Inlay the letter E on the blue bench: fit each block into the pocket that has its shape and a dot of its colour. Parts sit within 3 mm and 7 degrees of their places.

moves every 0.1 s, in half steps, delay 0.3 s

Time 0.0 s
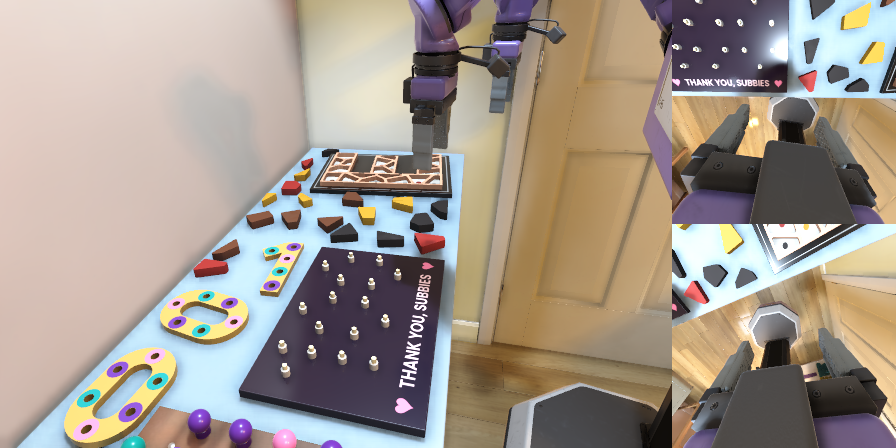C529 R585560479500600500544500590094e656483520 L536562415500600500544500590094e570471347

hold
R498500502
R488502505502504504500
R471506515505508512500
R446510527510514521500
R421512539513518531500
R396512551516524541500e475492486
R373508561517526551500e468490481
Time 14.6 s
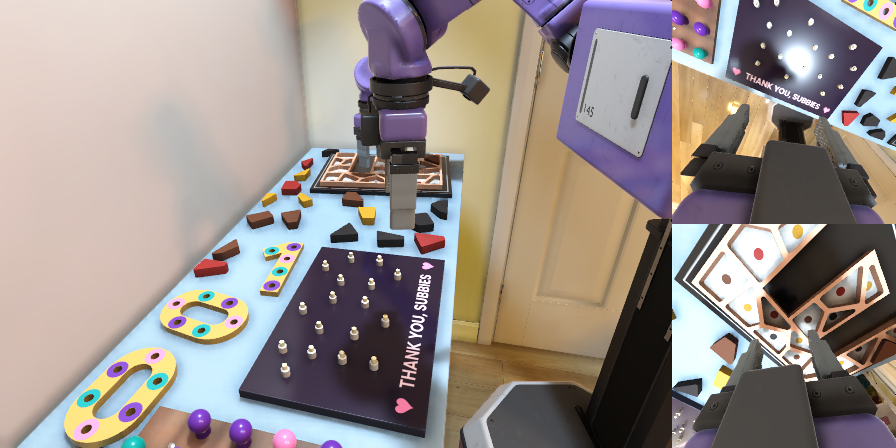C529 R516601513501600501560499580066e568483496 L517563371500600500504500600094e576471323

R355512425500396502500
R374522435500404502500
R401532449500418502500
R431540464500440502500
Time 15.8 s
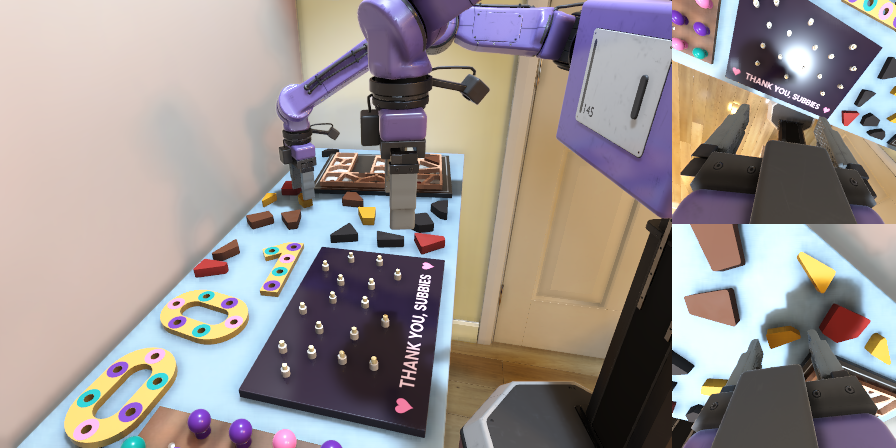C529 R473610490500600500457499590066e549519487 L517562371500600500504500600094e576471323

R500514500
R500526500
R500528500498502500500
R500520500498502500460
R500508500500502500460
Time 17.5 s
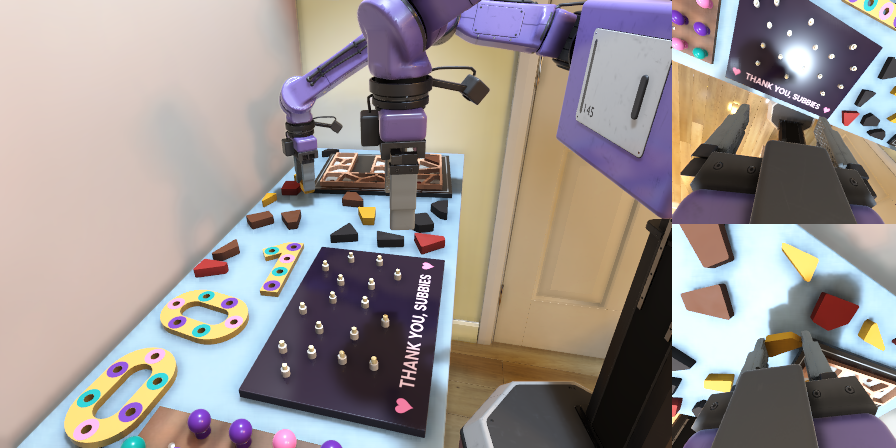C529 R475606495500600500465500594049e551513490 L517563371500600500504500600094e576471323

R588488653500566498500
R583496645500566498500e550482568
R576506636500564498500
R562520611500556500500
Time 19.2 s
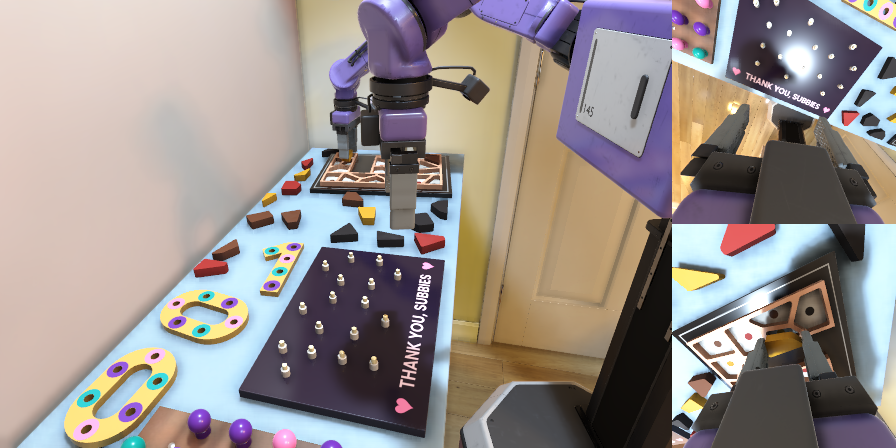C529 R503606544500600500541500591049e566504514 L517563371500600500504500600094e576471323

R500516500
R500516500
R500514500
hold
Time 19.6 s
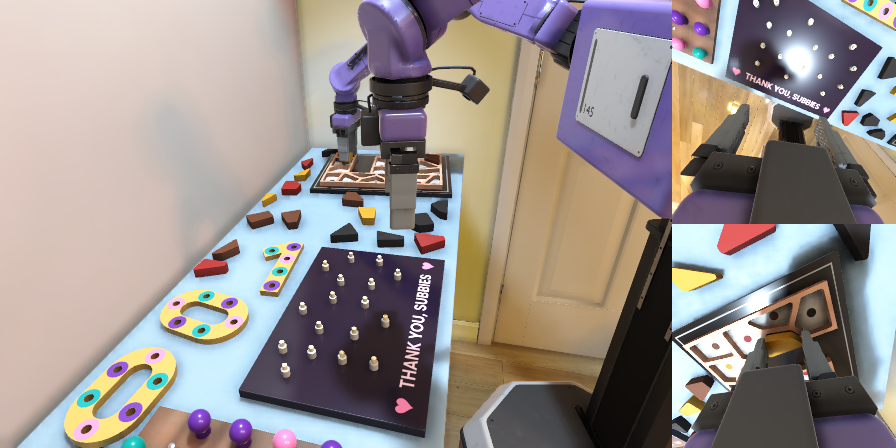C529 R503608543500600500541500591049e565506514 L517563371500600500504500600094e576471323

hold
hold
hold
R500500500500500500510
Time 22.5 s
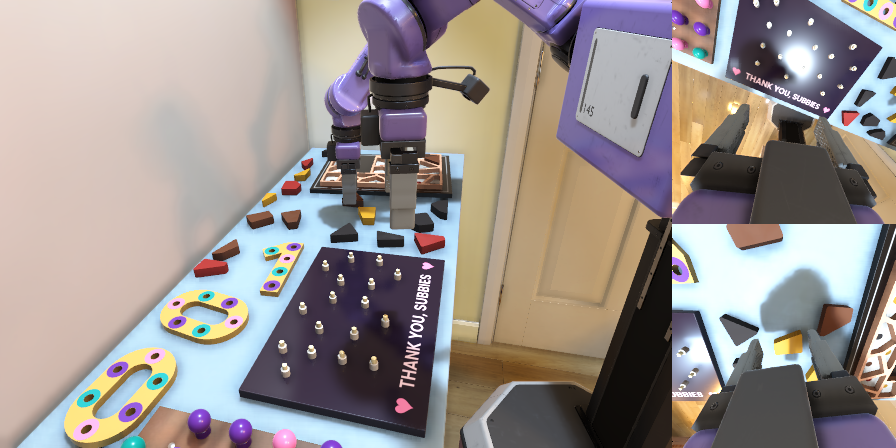C529 R502602462500600501505499600066e560487474 L517562371500600500504500600094e576471323

R500536480
R499530494
R500520498
hold
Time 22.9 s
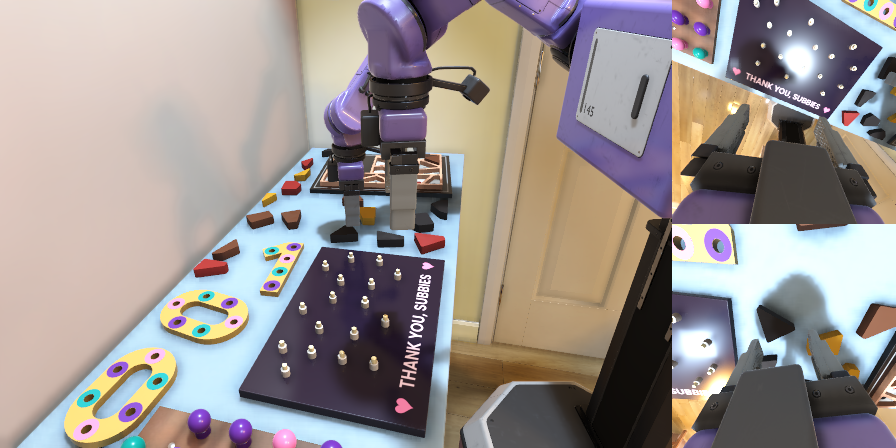C529 R503607448500600500497500600066e557491466 L517563371500600500504500600094e576471323

hold
hold
hold
R500516502
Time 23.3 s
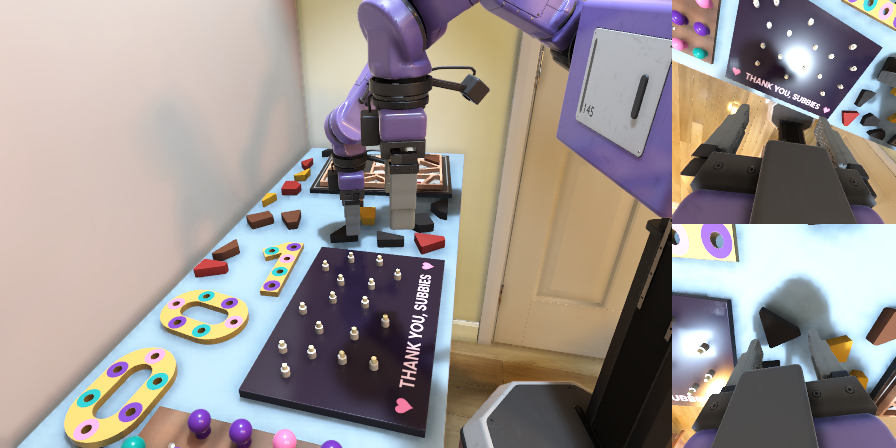C529 R503611447500600500496500600066e555493465 L517563371500600500504500600094e576471323

R500528502500502500500
R500530502
R500520500500502500460
R500508500500500500460
R500502500500500500460
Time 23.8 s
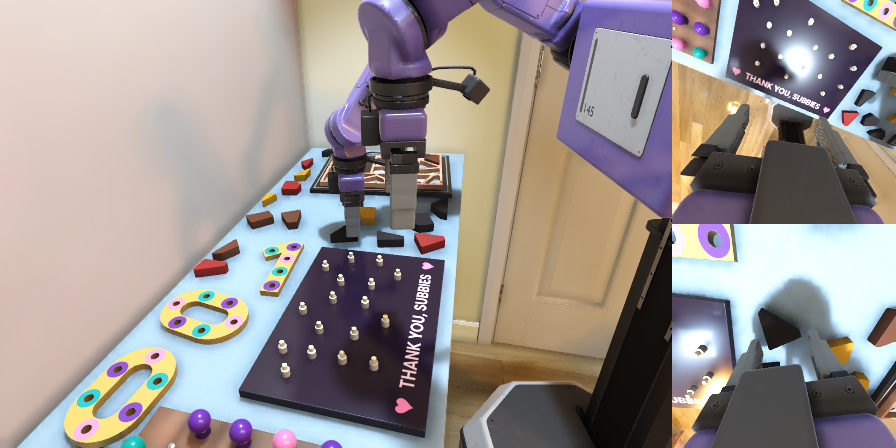C529 R503613447500600500496500600066e555494465 L517562371500600500504500600094e576471323

R500500500500500500490
R500496500500500500490
R500478500500500500490
R502454504500502500500
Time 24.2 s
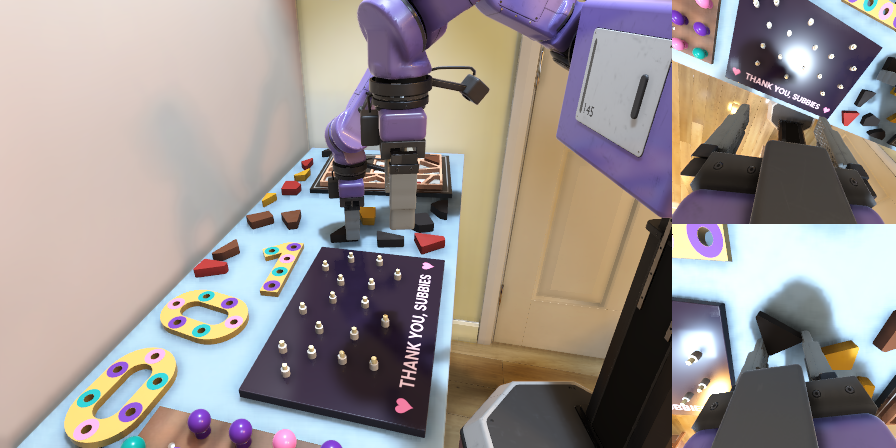C529 R502615447500600500497500600049e554496465 L517563371500600500504500600094e576471323

R516440521500516500500
R534438545500534500500
R559448581500558500500
R582460613500576498500
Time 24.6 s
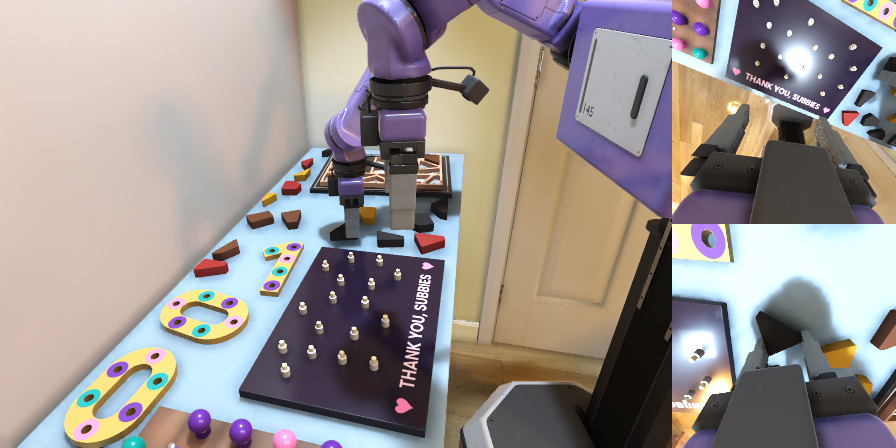C529 R502613447500600500497500600049e555494465 L517563371500600500504500600094e576471323

R599472638500588498500
R608480649500594498500
R612486653500598498500
R614490655500598500500
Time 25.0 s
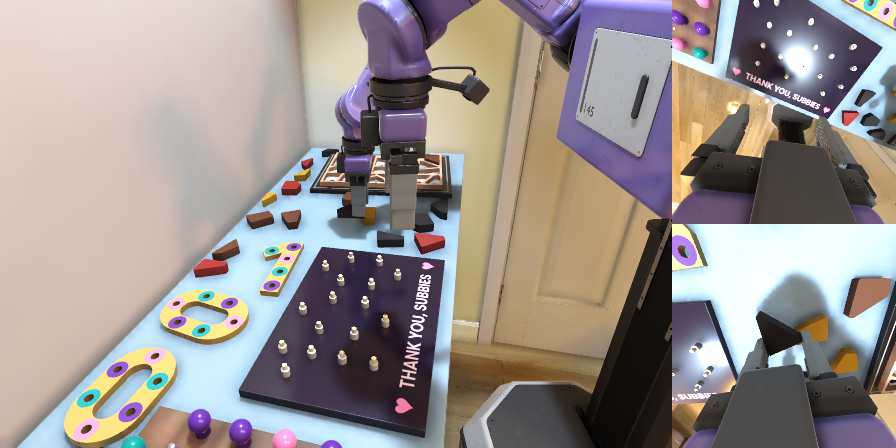C529 R511604459499600500526500597049e563481470 L517563371500600500504500600094e576471323

R614490655500600500500
R614490656500598500500
R612490657502598498500
R612492655502598498500
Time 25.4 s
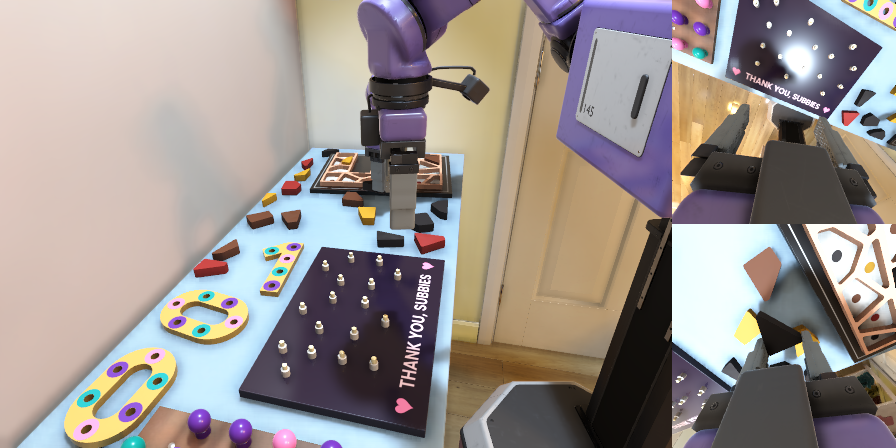C529 R525602479500600500565500576049e570475477 L517563371500600500504500600094e576471323

R607500647502598498500
R600508636502596500500
R584520613502584500500
R564530589502566498500
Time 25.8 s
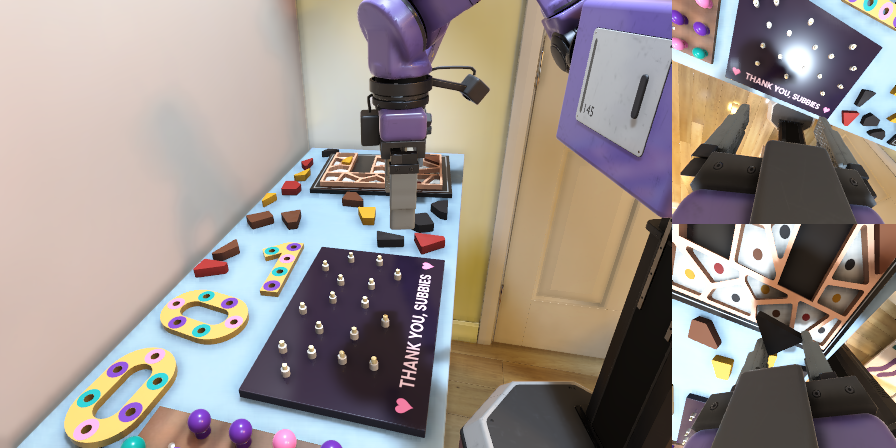C529 R542600502500600499594500535049e577471486 L517562371500600500504500600094e576471323

R539532557502542498500
R519528530
hold
hold
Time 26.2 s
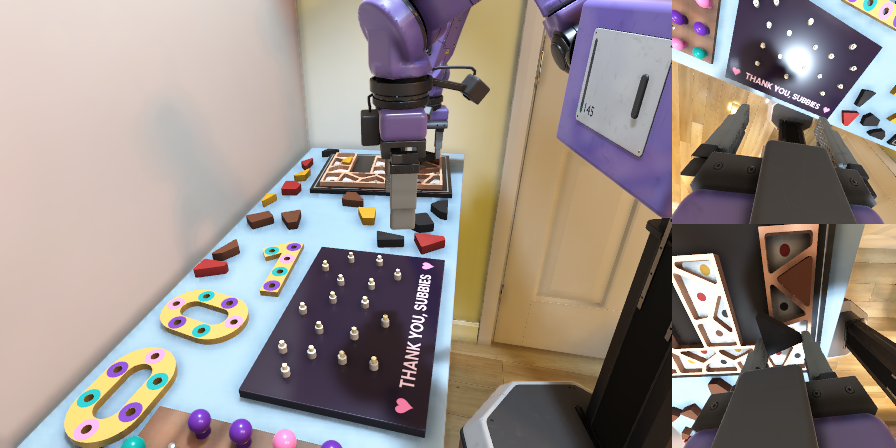C529 R556602521500600500599500490049e581471496 L517562371500600500504500600094e576471323

hold
hold
hold
R500502500
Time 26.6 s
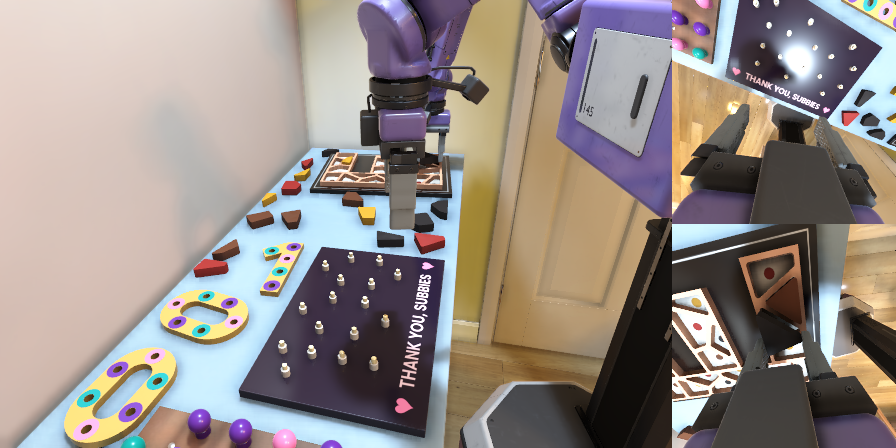C529 R558606524501600500598500480049e580474499 L517563371500600500504500600094e576471323

R500506500
R500510498
R500512498
R500514498
R500516500
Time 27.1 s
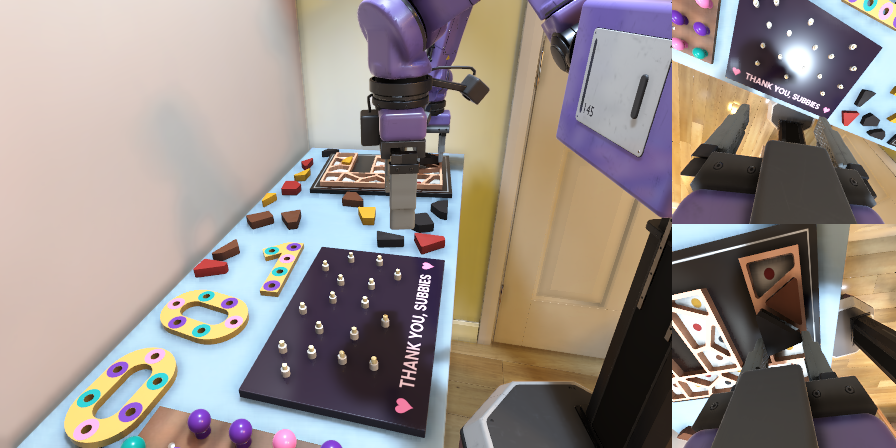C529 R558606524500600500598500480049e579474499 L517563371500600500504500600094e576471323

R500516500
R500516500
R500514500
hold
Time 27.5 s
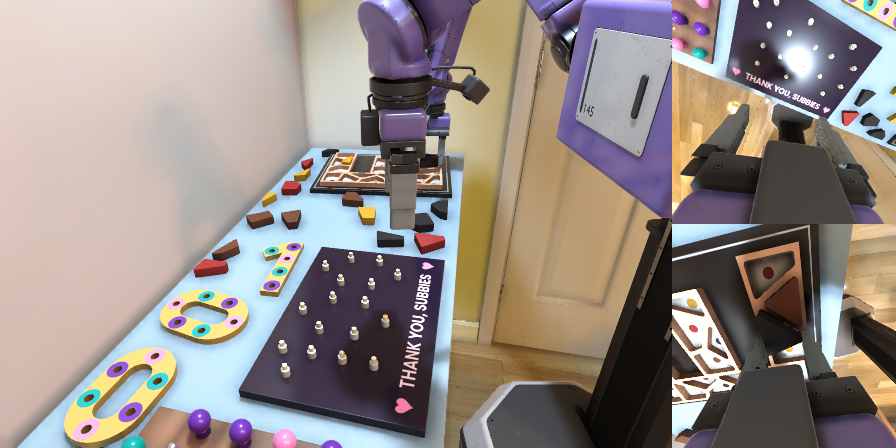C529 R558609524501600500598499480049e578476500 L517563371500600500504500600094e576471323

hold
hold
hold
R500500500500502500510
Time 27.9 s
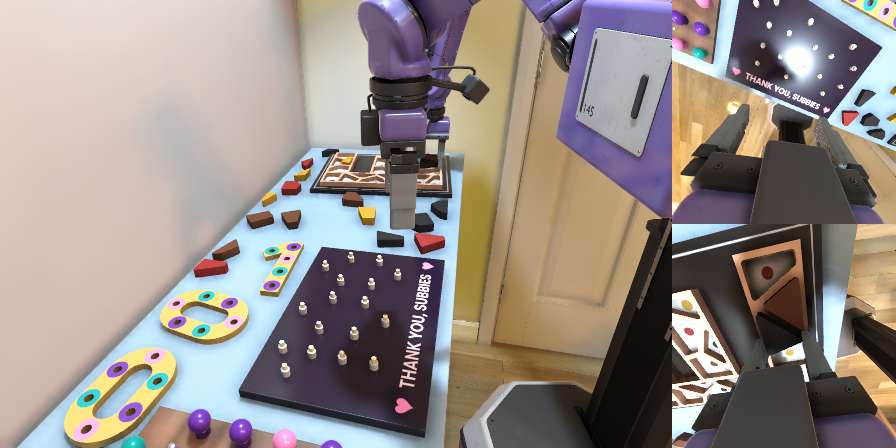C529 R558610524501600500598500480049e577477501 L517563371500600500504500600094e576471323

R500500500500502500505
hold
hold
hold
hold
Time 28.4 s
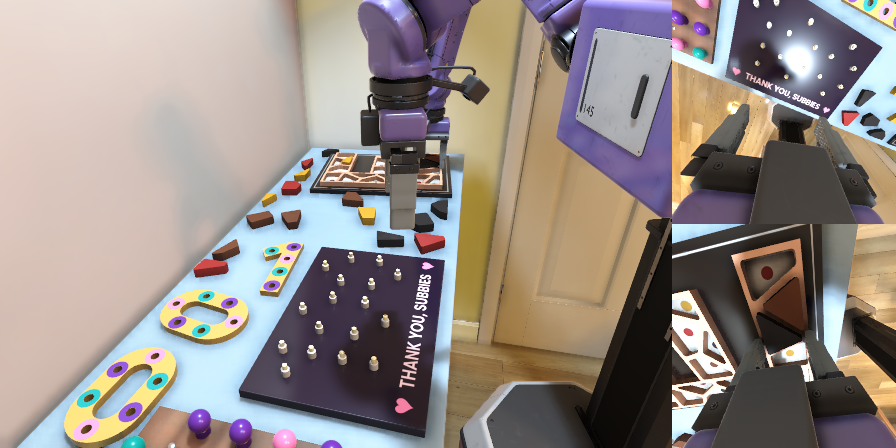C529 R558611524500600500598500480059e577477501 L517563371500600500504500600094e576471323

hold
hold
R500496500
R500482500
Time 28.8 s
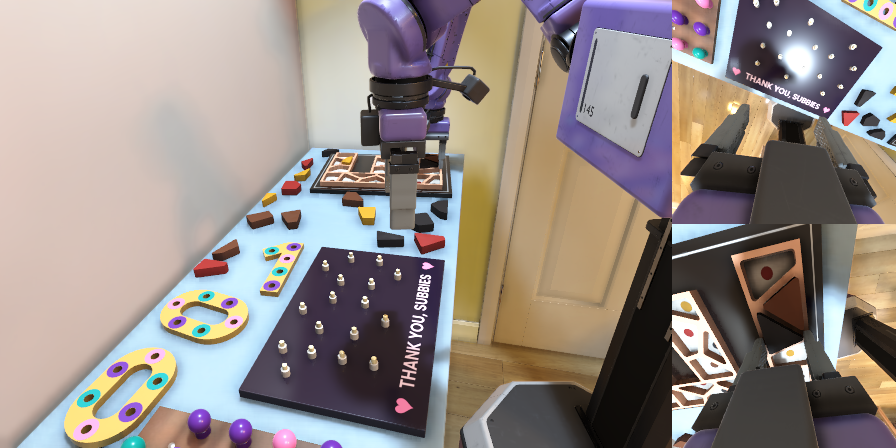C529 R558611524500600500598500480054e577477501 L517563371500600500504500600094e576471323

R500466496
R490454475500498500500
R479450446500496500500e517462448
R461458405498494500500e505466425
R451470380498494500500e495474416
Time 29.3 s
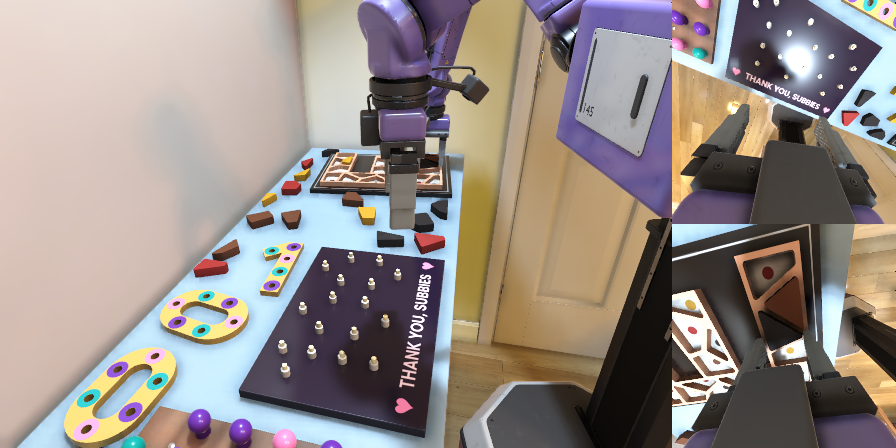C529 R558608524500600500598500480054e578476500 L517563371500600500504500600094e576471323

R459482397e497484442
R474492434500496500500e507490485
Re518494526
Re524498548
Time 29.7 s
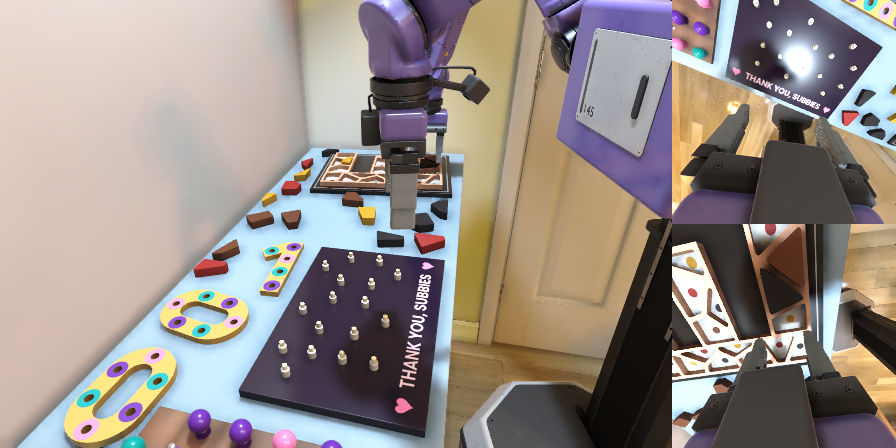C529 R552601509500600500598500483054e579470487 L517563371500600500504500600094e576471323

R500500498e527500554
Re529504556
Re531506557
R495500490500500500517e527508550
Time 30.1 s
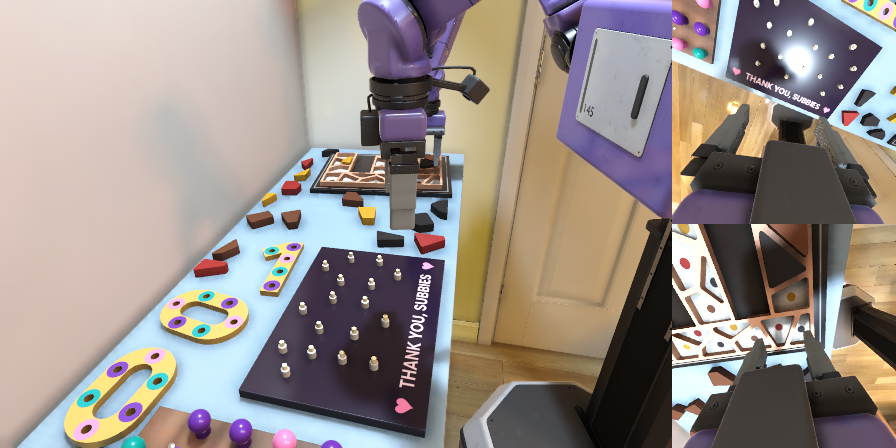C529 R550601505500600500599500484054e581469490 L517562371500600500504500600094e576471323

R477500450500498500500e499506512
R457502401500496500500e469504465
R441502357500494500500
R433502333500492500500
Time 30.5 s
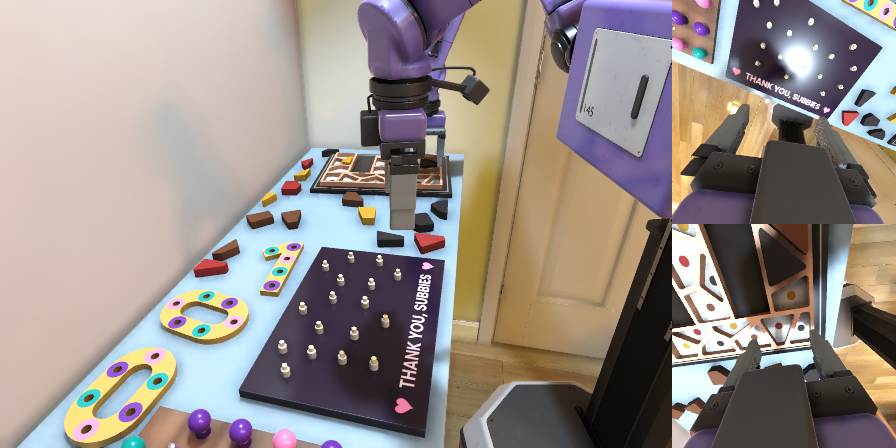C529 R550601505500600500599500484071e585470498 L517563371500600500504500600094e576471323

R430502323500492500500
R432502321498492500500
R432504321498492500500e451522398
R432504321498492500500e455530404
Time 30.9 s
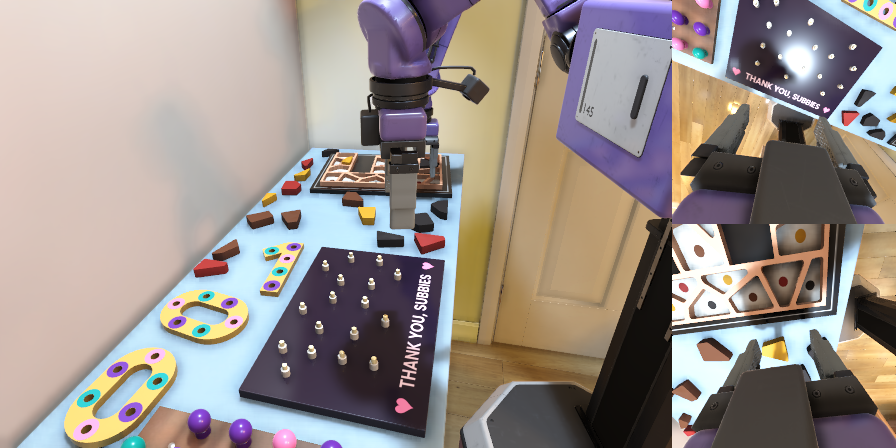C529 R541601485500600501599500487071e579471490 L517563371500600500504500600094e576471323

R435510329498490500500
R440518341
R450528370496492500500e458548433
R463536401e461548449
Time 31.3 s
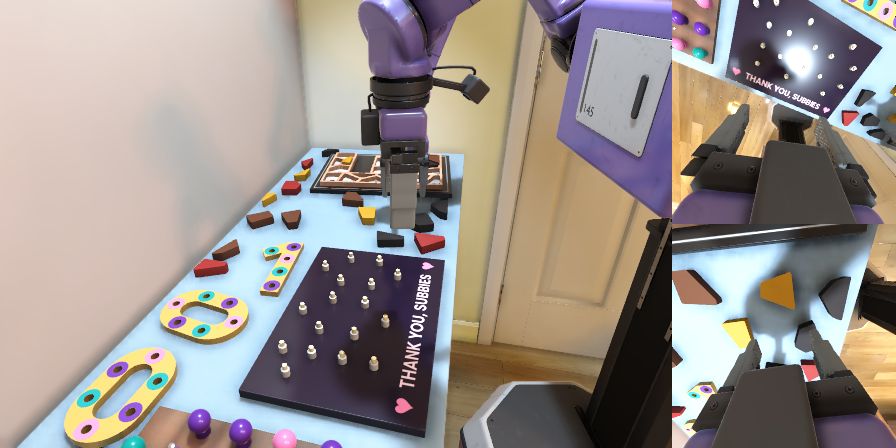C529 R529602456500600501600500491071e570475470 L517562371500600500504500600094e576471323

R477540440e467542469
R487540469498498502500e474536478
R495534488
R500526496
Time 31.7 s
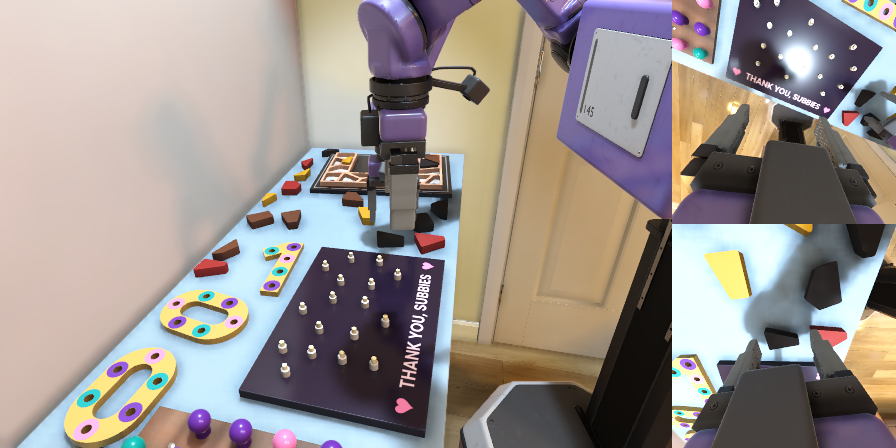C529 R523606439501600500600499495071e564482461 L517563371500600500504500600094e576471323

hold
hold
hold
hold
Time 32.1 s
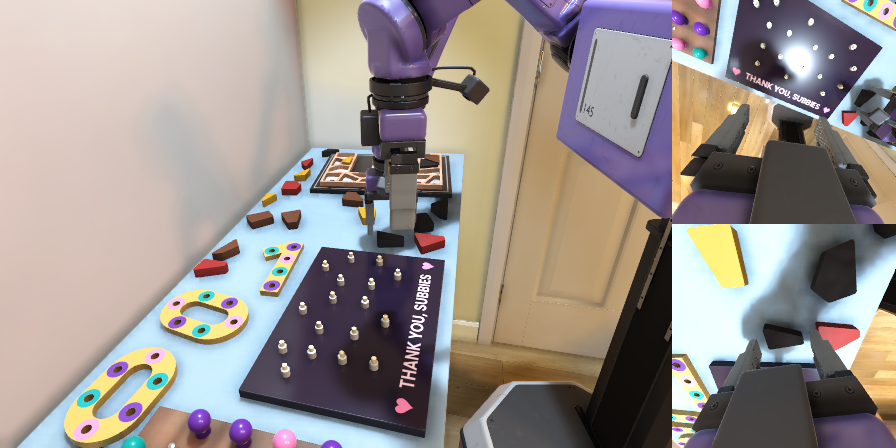C529 R522611437500600500600500495071e562485459 L517563371500600500504500600094e576471323

R500516500
R500528500500498500500
R500528500
R500520500500498500460
R500508502500500500460
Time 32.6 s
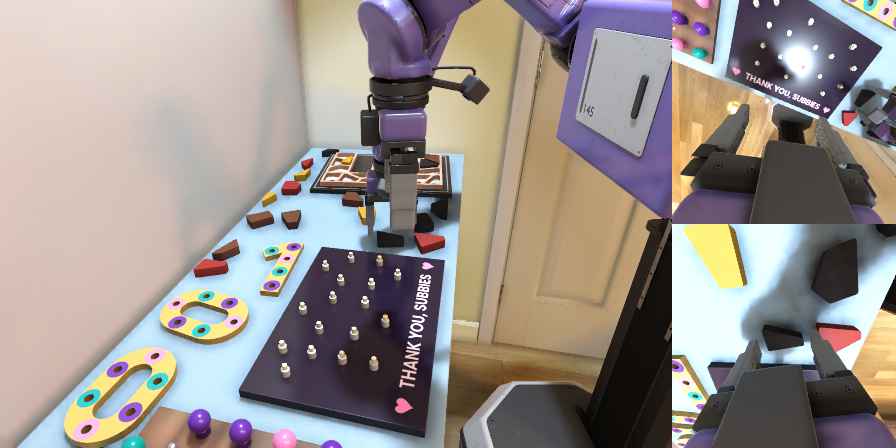C529 R522612437500600500600500495071e561486459 L517562371500600500504500600094e576471323

R500504502500500500460
R500504502500500500490
R500500502500500500490
R500480502500500500490
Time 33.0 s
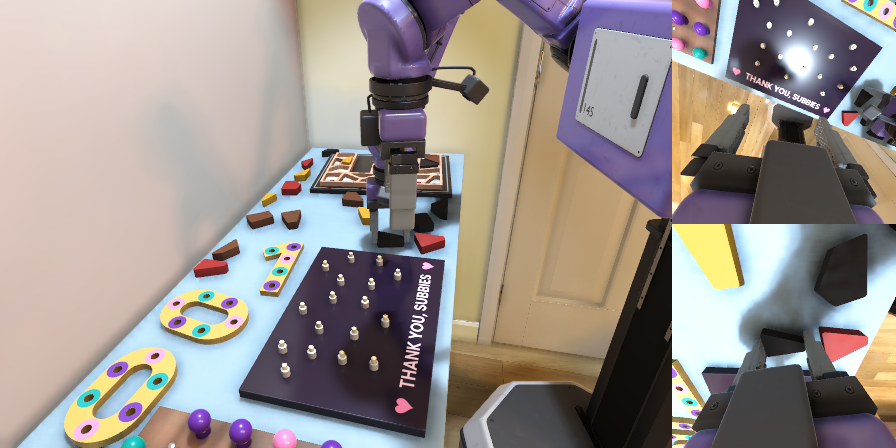C529 R522615437500600500600500496054e560488458 L517563371500600500504500600094e576471323

R502458504500498500500
R512442521500486500500
R526440546500470500500
R545450582500448500500
